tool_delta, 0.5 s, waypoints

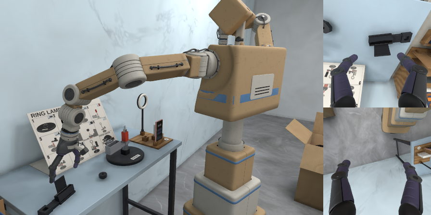R 400 105 1552, -1 100 0, -77 0 -64, 126, tips 0 -74 146, 0 74 147. L -352 454 763, -22 97 7, -37 -1 -93, 97, tips 0 58 146, 0 -56 147. Base. Camera 555, 1 25 97, 100 -3 0

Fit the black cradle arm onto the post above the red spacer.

R499500500 L513514536500498493501t500500500i500500500 B500500500
